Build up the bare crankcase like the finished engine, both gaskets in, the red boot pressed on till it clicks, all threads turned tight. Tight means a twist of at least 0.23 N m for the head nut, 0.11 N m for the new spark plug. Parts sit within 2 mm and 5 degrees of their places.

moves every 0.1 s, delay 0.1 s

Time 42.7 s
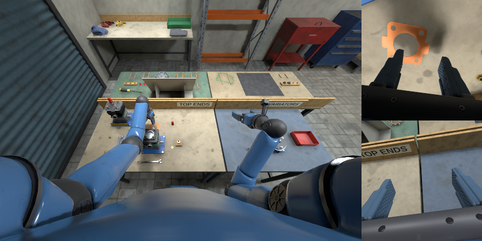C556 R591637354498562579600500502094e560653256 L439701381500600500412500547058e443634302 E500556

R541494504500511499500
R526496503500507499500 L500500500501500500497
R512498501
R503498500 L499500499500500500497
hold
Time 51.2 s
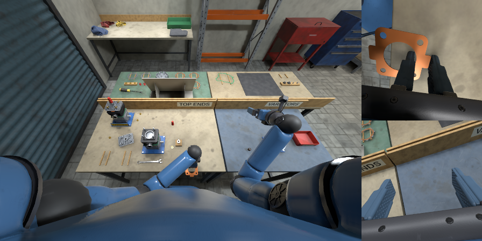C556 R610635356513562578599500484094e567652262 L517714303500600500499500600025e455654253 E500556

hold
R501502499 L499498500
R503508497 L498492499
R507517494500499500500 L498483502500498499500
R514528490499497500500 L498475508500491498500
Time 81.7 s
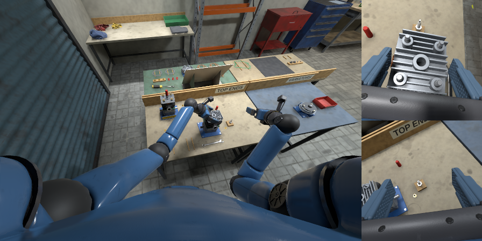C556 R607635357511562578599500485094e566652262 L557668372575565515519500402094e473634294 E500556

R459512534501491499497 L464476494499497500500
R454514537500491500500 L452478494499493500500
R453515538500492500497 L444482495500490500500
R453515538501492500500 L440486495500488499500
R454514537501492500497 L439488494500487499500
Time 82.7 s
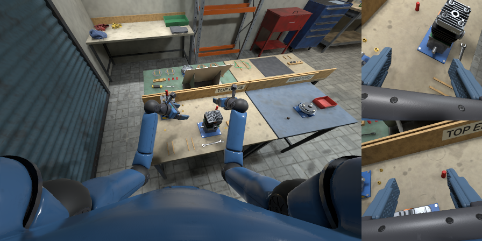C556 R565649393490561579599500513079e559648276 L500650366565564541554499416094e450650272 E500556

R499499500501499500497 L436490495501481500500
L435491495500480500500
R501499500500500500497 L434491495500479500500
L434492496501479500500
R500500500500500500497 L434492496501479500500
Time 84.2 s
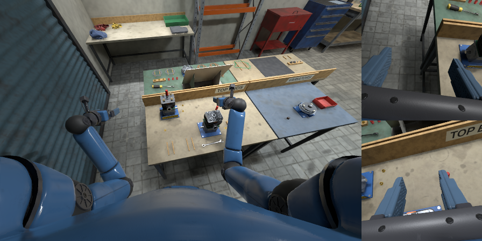C556 R564650394489560579599500514055e559648276 L395636357492562578599500510094e434652262 E500556

L492498499
R501500500500500500497
hold
R500500500500500500497
hold
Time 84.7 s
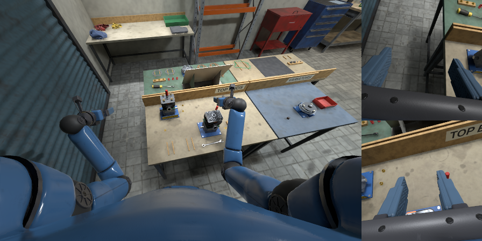C556 R564650394489560579599500514049e559648276 L390635357488562578599500515094e432652263 E500556

R499499500500500500497
hold
R500499499500500500497
hold
R500500500500500500497
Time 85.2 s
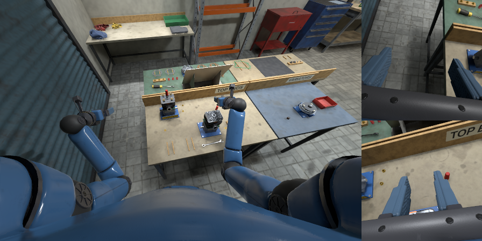C556 R564649394489560579599500514040e559648276 L390635357488562578599500515094e432652263 E500556

hold
R500500500500500500497 B501500501
B505501507
B512504519
B520508532
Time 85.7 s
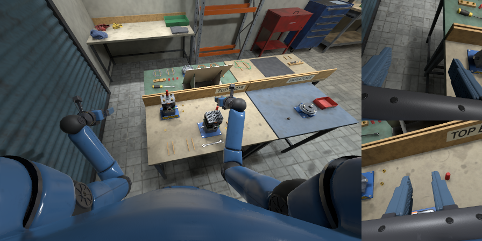C556 R564649394489560579599500514034e558648277 L390635357488562578599500515094e432652263 E500556

B526510541
B528511544
B527511542
B522509536
R501497496 B515505525
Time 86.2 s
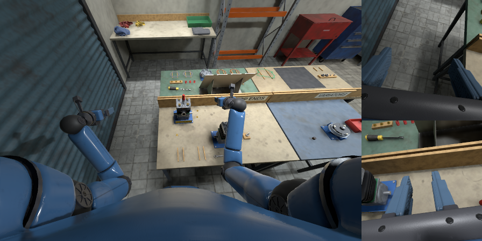C556 R564650393489561579599500514034e559648275 L390635356488562578599500515094e432652261 E500556

B506502512
hold
hold
hold
hold
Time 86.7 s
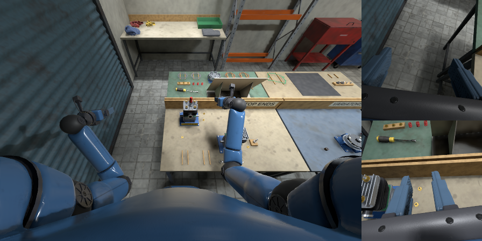C556 R564649394489560579599500514034e558648277 L390635357488562578599500515094e432652263 E500556

hold
hold
hold
hold
hold
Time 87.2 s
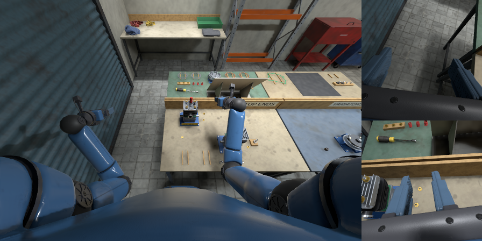C556 R564650394489561579599500514034e559648276 L390635357488562578599500515094e432652262 E500556

R499506501
R496514503
R492526506500499500500
R489537509500498500500
R486544511500498500500
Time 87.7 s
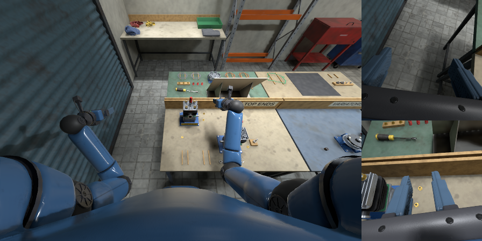C556 R562656395488560579599500515034e558649275 L390635357488562578599500515094e432652263 E500556

R485547512500498500500
R486550511500498500500
R488550509
R490547507501499500500
R494542505
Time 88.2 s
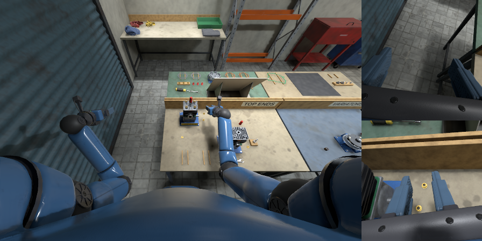C556 R555682402486561578598500518034e556648276 L390635357488562578599500515094e432652263 E500556

R497531503
R498518501
R499508500
hold
hold
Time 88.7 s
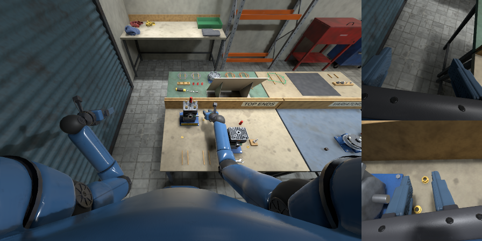C556 R553697403485560579598500519034e556647279 L390635357488562578599500515094e432652263 E500556

hold
R499504504497498499500
R499510508495496499500
R499516513493494499500
R498520516492493498500
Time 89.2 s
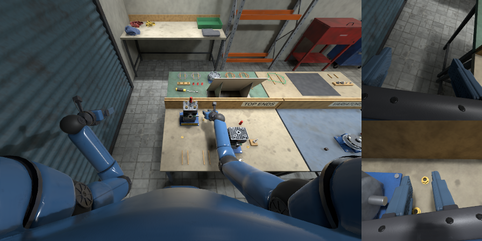C556 R552700406483564575597500523034e556646283 L390635357488562578599500515094e432652263 E500556

R498518514494495498500
R498516510497498499500
R498513507
R498509505
R499505502
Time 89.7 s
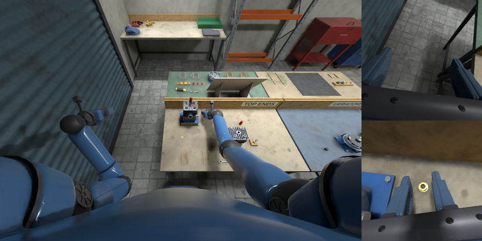C556 R551710412480570569596500529034e557636298 L390635357488562578599500515094e432652263 E500556

hold
R500500500
hold
R500500500500500500475
hold
R500499500
hold
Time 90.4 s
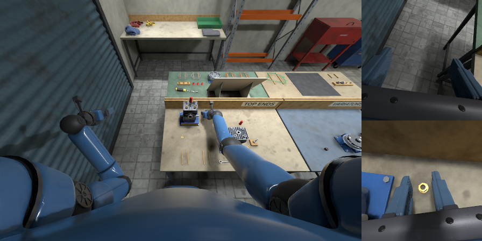C556 R551711413480570569596500528032e557634301 L390635357488562578599500515094e432652263 E500556

hold
hold
R500499500
R500492500500500500495
R501483499
R504473493500500500504
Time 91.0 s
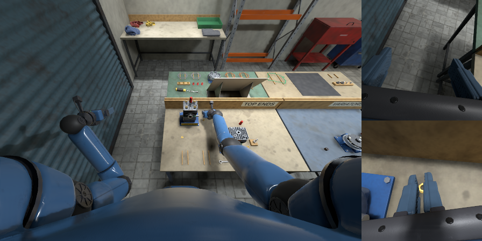C556 R551709413480570569596500528012e557635300 L390635357488562578599500515094e432652263 E500556

R509464485
R516459475500501500500
R521459468500502500500
R524460463500502501500
R526461461500502500500
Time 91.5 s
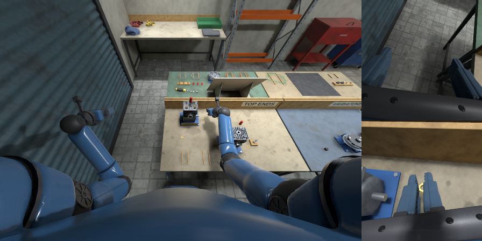C556 R556692404481570569596500527012e558645283 L390635357488562578599500515094e432652263 E500556

R527462460500503500500
R527464459500503500500
R528466458500503500500
R529468457500504500500
R530470456500505500500
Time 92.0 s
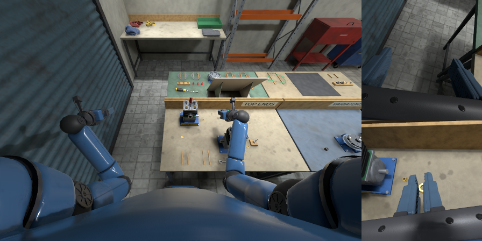C556 R570671382484570570598500522012e559652265 L390635357488562578599500515094e432652263 E500556

R531472455500506500500
R532475454500507500500
R532480453500508500500
R531490455500508500500
R529500459500508500500
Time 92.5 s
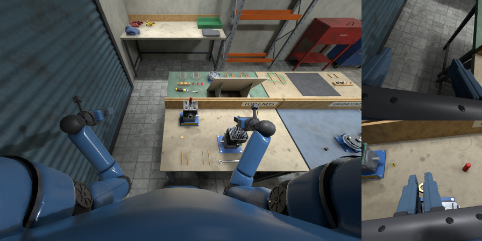C556 R589655354494569572600500509012e558654252 L390635357488562578599500515094e432652263 E500556

R520508472499506500500
R510513487499504500500
R504511496
hold
hold
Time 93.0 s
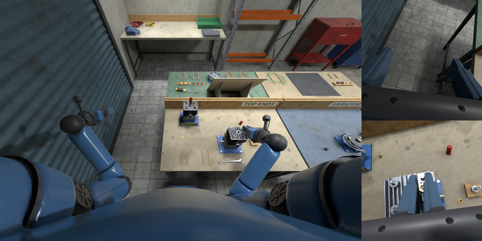C556 R598658341500570572600500500012e553655244 L390635357488562578599500515094e432652263 E500556

hold
R500499505
R500498511
R500499514
R500501513
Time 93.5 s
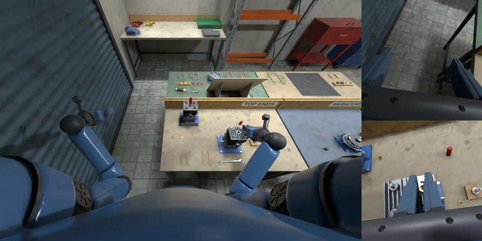C556 R598658344500570572600500500012e555654246 L390635357488562578599500515094e432652263 E500556

R499501507501501500500
hold
R500499499
hold
hold
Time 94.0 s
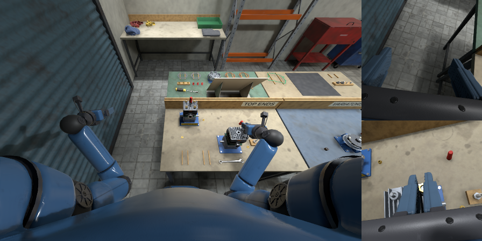C556 R597658347501569572600500499012e556654247 L390635357488562578599500515094e432652263 E500556

R501501501
R500503501
R500504500
R500504499499499500500
R500503499
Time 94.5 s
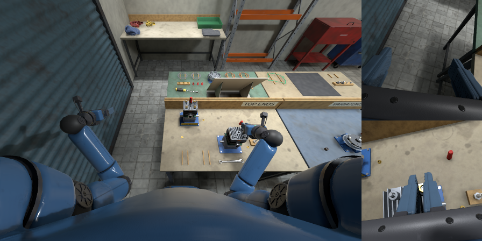C556 R597659347501569572600500499012e555654247 L390635357488562578599500515094e432652263 E500556

R500504500
R500504500
R500503500
hold
hold
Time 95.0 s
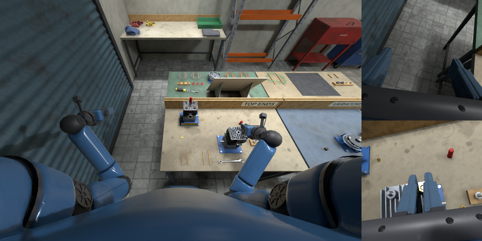C556 R598661347500570572600500500012e555654247 L390635357488562578599500515094e432652263 E500556

R500501500500500500512
hold
hold
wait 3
R500497497
R500491492
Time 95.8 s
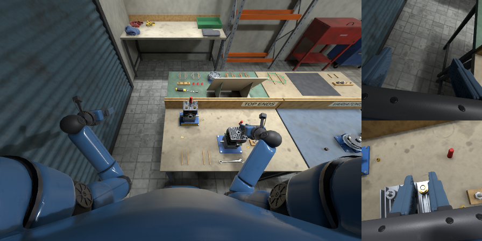C556 R598661347500570572600500500024e555654246 L390635357488562578599500515094e432652263 E500556

R500484486
R500478480
R497478482500500500508
R491484492500498500500
R482492507500496501500
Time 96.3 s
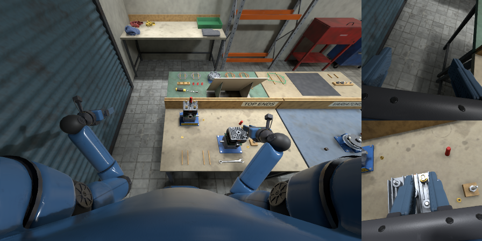C556 R597653340501570572600500500024e554654245 L390635357488562578599500515094e432652263 E500556

R471499522501493501500
R464504533501491500500
R460507539501491500500
R459510541502492500500
R460513542502493500500
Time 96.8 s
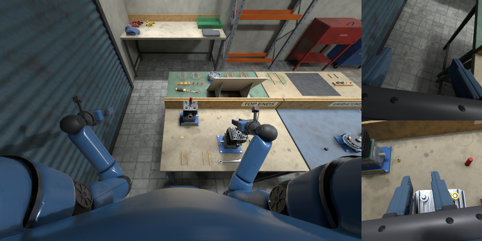C556 R581652352491569572599500512032e556654249 L390635357488562578599500515094e432652263 E500556

R462516541502494501500
R463520540502495501500
R466526538503497500500
R469533535503498501500
R474541529502499501500
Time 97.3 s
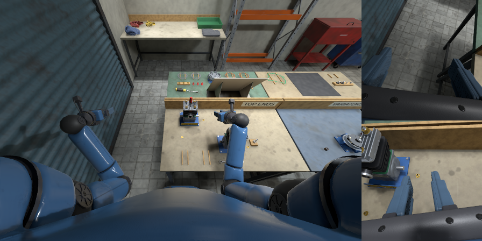C556 R560663375483566573597500522032e556653259 L390635357488562578599500515094e432652263 E500556

R480547523502501500500
R487551516502502500500
R492551509502502500500
R496543504
R499529502501501500500
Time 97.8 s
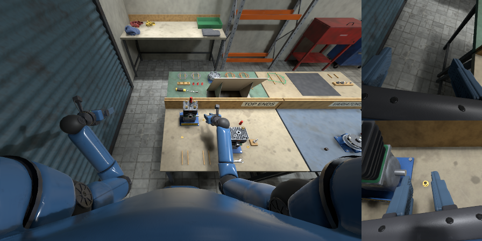C556 R550688386484564575598500521032e554653262 L390635357488562578599500515094e432652263 E500556

R501516501
hold
hold
hold
hold
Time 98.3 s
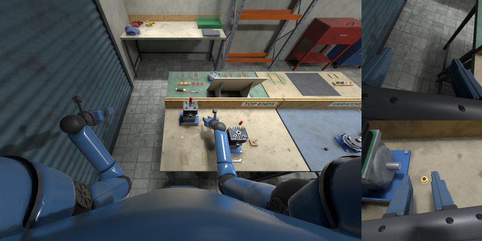C556 R550697387484563576598500521032e554652263 L390635357488562578599500515094e432652263 E500556

R499505503
R498510506
R498517510
R498521513499500501500
R498519513
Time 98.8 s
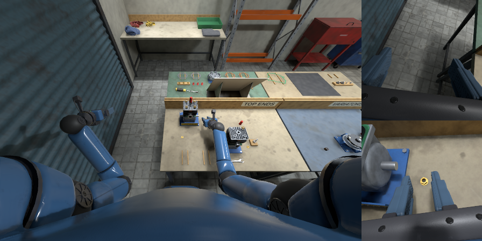C556 R549703391484563576598500521032e554652266 L390635357488562578599500515094e432652263 E500556

R498516510
R498513508
R498509506
R499505502
hold
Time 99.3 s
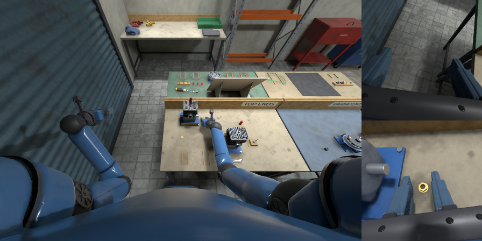C556 R548710396484563576598501521032e554649275 L390635357488562578599500515094e432652263 E500556

hold
hold
R500500500500500500476
hold
hold
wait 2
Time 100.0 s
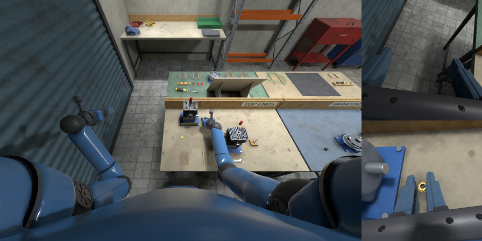C556 R548710396484563576598501520013e554649275 L390635357488562578599500515094e432652263 E500556

hold
R500496500500500500495
R500489500500500500504
R502478500
R505467499
R508457498500499500500
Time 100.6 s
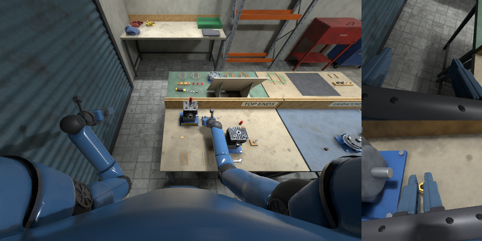C556 R548705395484564576598501520012e554649273 L390635357488562578599500515094e432652263 E500556

R511449495500498500500
R510445490500497500500
R505444486500496500500
R500445482500494500500
R493446478500492500500
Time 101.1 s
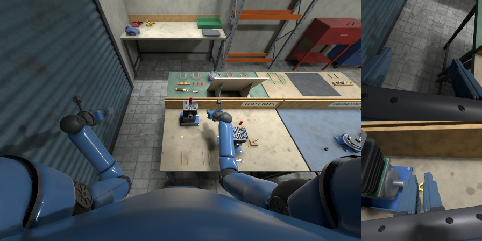C556 R553678391481564575597500525012e556651268 L390635357488562578599500515094e432652263 E500556

R486450474500491500500
R478454470500489501500
R470460467500487501500
R464466466500485500500
R458476468500484500500
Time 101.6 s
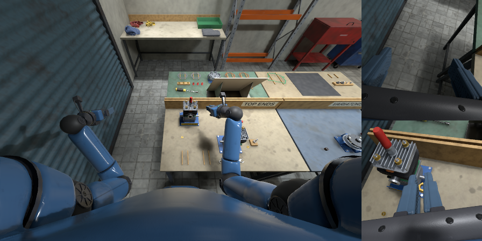C556 R544651376468563570591501542012e555652265 L390635357488562578599500515094e432652263 E500556

R454487472500484501500
R458496479500487501500
R470502489500491500500
R483505496499494500500
hold
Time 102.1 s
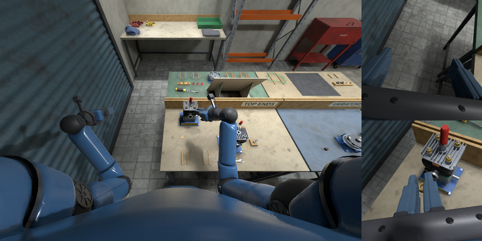C556 R523645363452563561578500562012e553653261 L390635357488562578599500515094e432652263 E500556

hold
hold
hold
B499498500
B497493500
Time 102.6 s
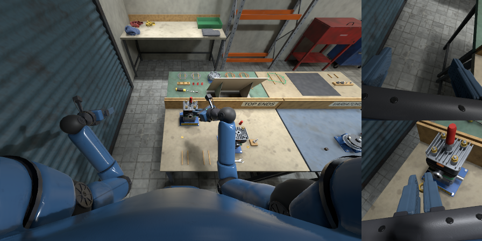C556 R521646363450564559577501564012e552653262 L390635357488562578599500515094e432652263 E500556

B493485500
R502499499 B489477500
B485471500
B482465500
B480460500
